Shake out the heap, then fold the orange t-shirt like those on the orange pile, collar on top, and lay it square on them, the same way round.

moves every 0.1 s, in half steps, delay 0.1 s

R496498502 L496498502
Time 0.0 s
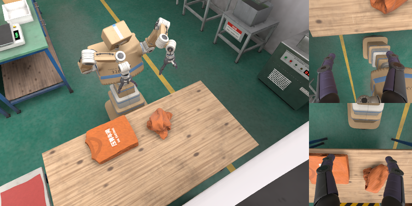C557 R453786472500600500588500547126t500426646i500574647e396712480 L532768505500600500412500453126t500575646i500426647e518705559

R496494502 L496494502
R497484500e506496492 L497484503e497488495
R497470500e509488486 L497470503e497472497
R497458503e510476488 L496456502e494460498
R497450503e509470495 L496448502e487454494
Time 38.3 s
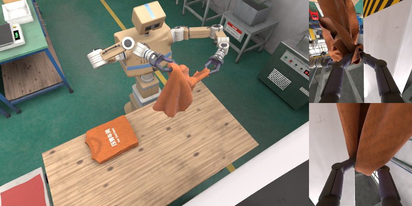C557 R529674417578499437563500578003t500494645i500514648e422686449 L590709449450508414586501449000t500504647i500488648e623721565

R488512497503504502500 L498400503497484501500e489452496
R491512499503502502500 L496400502495486501500
R491512499502502504500 L493396503493486500500
R491514499502502504500 L495398501495484501500
R491514499 L493398500493486503500
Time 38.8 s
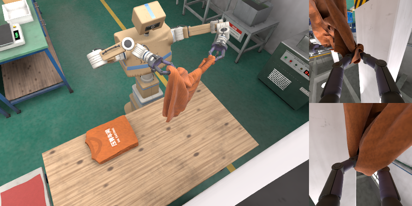C557 R527678416576502435565500576003t500494645i500514648e421687449 L591683449462504408592500462000t500504647i500489648e620708565

R493516500501502503500 L490398501492486502500
R495516501502502504500 L489400498493486500500
R495516501e500500500 L489398498495486501500i500548462e463440480
R495518501503500502500 L487400499493486503500e458438481
R495518501502502504500 L483400497492486502500
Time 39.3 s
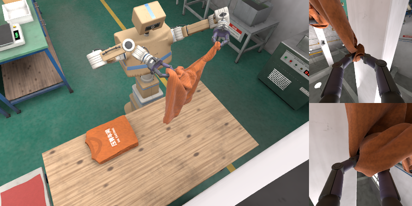C557 R526684415575505434566500575003t500494645i500514648e421687449 L590656448473499404596500473000t500504647i500489648e613695560

R495520501 L481400496493486500500
R495518501501502503500 L481400493495486501500
R495518501 L478404494493486503500
R496514502502500501500 L480422495493488503500
R497512501 L485440498495492501500
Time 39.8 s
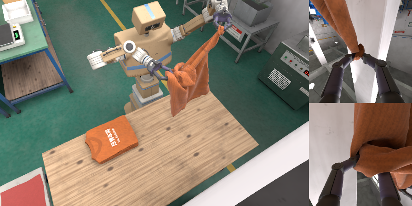C557 R526689415574507433567500574003t500494645i500514648e421688448 L585631446485493401599501485000t500504647i500489648e598679554

R499506502501500503500 L495466501
hold
L501496505497498501500
hold
hold
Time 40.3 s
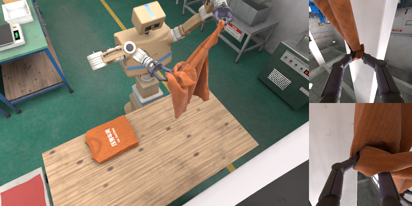C557 R526691415574508433567500574003t500494645i500514648e421689448 L584626446487491401599501487000t500504647i500489648e591674551

L498496503
hold
hold
R498498503
hold
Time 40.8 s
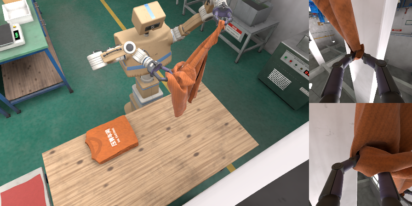C557 R526690415574508433567500574003t500494645i500514648e421689448 L584626446488491401599501487000t500504647i500489648e591674551

hold
hold
R496498502500500500500t500530480i500452464
Rt500512492i500470482
Rt500481500i500506497
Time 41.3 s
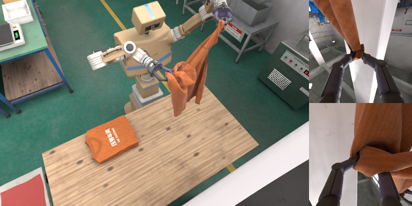C557 R526690415574508433567499574004t500494645i500514648e421689448 L584626446488491401599501487000t500504647i500489648e591674551

Rt500468501i500528498
Rt500462500i500533499
Rt500468499i500532499
Rt500484499i500517499
Rt500499500i500503500
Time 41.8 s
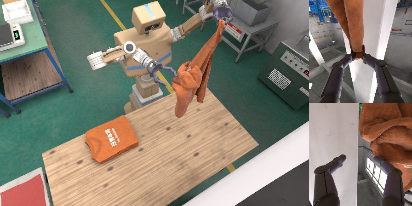C557 R526691415574509433567500574077t500452645i500545646e421689448 L584626446488491401599501488000t500504647i500489648e591674551

Rt500506501i500496501
Rt500506501
hold
Ri500498500
hold
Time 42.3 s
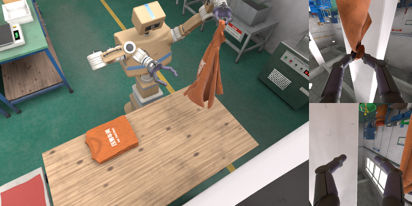C557 R526691415574509433567500574071t500456646i500544647e421689448 L584626446488491401599501488000t500504647i500489647e591674551

hold
hold
hold
hold
R484498511501498503500
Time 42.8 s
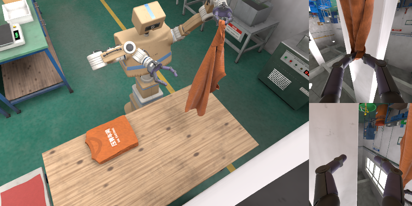C557 R526691415574509433567500574071t500456646i500543646e421689448 L584626446488491401599501488000t500504647i500489647e591674551

R466502522502496504500
R448506532504494505500
R436512536506492506500
R434522535506488509500
R441532525507482511500
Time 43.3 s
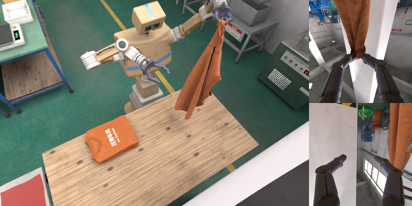C557 R514693422577514438563500578071t500456646i500543646e412689449 L584626446488491401599501487000t500504647i500489647e591674551

R454542514506476513500
R462552505506472513500
R470562503505472510500
R475568503504472509500e443568501
R480574502504474509500e452560506
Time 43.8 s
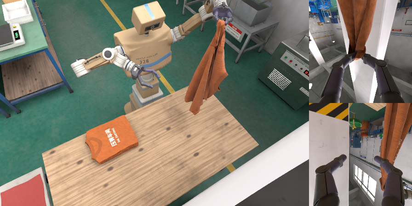C557 R504708425587525457544501590070t500456646i500543646e393704448 L584626445488491401599501488000t500504647i500489647e591675551

R483576501504476509500
R488578500505478508500
R493576500505478508500
R497562501503484507500
R499544502502488504500
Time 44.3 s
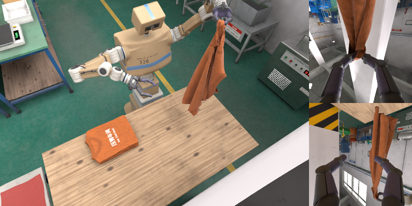C557 R501729425591533476525500597070t500456646i500543646e384718449 L584626446488491401599501488000t500504647i500489647e591675551

R500520504501494503500
R500504504
hold
hold
hold
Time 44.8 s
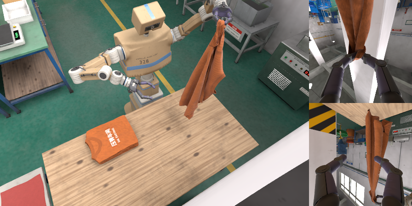C557 R500733425592534480521500598070t500456646i500543646e383721450 L584626446488491401599501488000t500504647i500489647e591675551

hold
hold
R502496504
hold
hold
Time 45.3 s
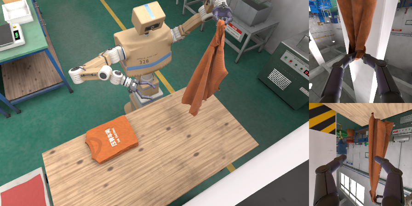C557 R501733425592534480521500598070t500456646i500543646e383721449 L584626446488491401599501488000t500504647i500489647e591675551

hold
hold
hold
hold
hold
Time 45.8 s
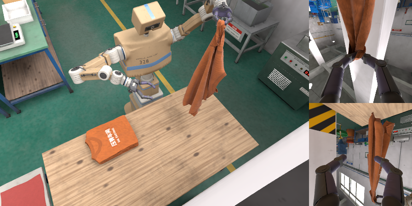C557 R501733425592534480521500598070t500456646i500543646e383721449 L584626446488491401599501488000t500504647i500489647e591675551

hold
hold
hold
hold
hold
